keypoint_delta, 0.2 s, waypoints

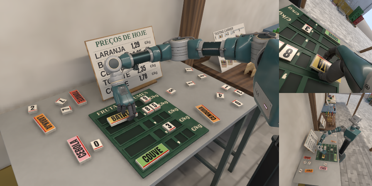R -37 596 687, 0 100 0, 52 0 -86, 41, tips 16 18 124, 24 74 125, 7 74 125, -10 43 56, -22 42 51. Base. Camera 1536, 2 58 82, 100 -3 0

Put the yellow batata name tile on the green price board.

R491510486502499486495500517t501514498i500493499m499493498r500500500l500500500 B500500500
